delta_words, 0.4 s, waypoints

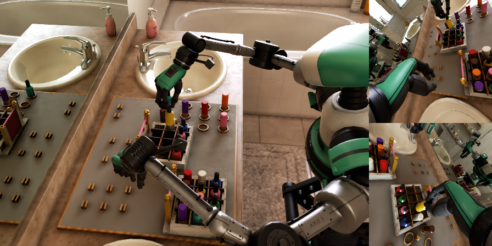R -52 788 1046, -3 100 -2, -78 -4 -62, 5, tips 15 38 124, 23 57 125, 6 59 125, -10 43 56, -22 42 51. L -125 768 696, 0 100 1, 39 1 -92, 14, tips 15 -32 124, 24 -61 125, 6 -61 126, -10 -40 66, -21 -40 59. Base. Camera 972, 0 64 77, 100 1 0

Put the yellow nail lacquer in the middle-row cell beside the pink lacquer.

R left 6 down 26 near 8 cw 3 tipleft 1 close 5t500510497i499495498m500494498r500500500l501499500 L right 0 close 1t500500500i500500500m500500500r500500499l500500499 B500500500
